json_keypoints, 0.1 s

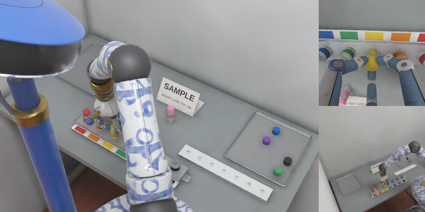R 356 367 67, 4 -7 -100, 50 86 -4, 17, tips 0 -16 145, 14 9 145, -15 8 145. Base. Camera -327 -278 1134, 57 39 -72, 55 -83 0
{"arm": {"points": [350.4, 376.3, 187.0, 346.3, 351.2, 68.3, 365.2, 383.4, 66.7], "thumb": [0.0, -16.1, 144.9], "index": [14.1, 8.8, 144.8], "middle": [-15.2, 8.5, 145.2]}, "base": [0.0, 0.0, 0.000]}

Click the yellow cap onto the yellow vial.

{"arm": {"points": [350.6, 376.7, 190.8, 343.6, 346.7, 72.3, 368.0, 388.2, 70.1], "thumb": [0.0, 14.8, 123.8], "index": [-22.8, -12.6, 111.7], "middle": [22.7, -12.7, 111.2]}}
